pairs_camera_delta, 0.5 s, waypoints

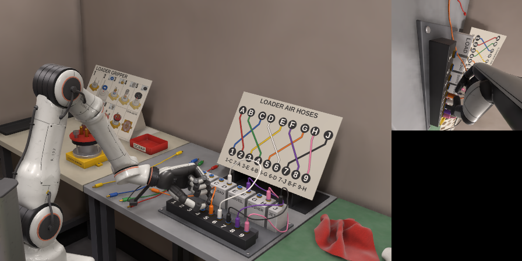R 46 242 1610, 77 57 -29, 55 -35 76, 1, tips 21 50 155, 26 81 158, 9 64 89, -14 62 79, -31 60 72. Base. Camera 890, 2 -93 -36

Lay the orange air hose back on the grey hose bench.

position x=-84 y=-59 z=+79 rotation rx=+23.1 ry=-17.4 rz=+16.5 grip=+8 thumb thumb_x=+2 thumb_y=-5 thumb_z=+0 index index_x=-1 index_y=+7 index_z=-1 middle middle_x=-1 middle_y=-1 middle_z=+15 ring ring_x=+0 ring_y=-2 ring_z=+12 little little_x=+1 little_y=-3 little_z=+10 | base forward=+0 left=+0 turn_left=+0.0
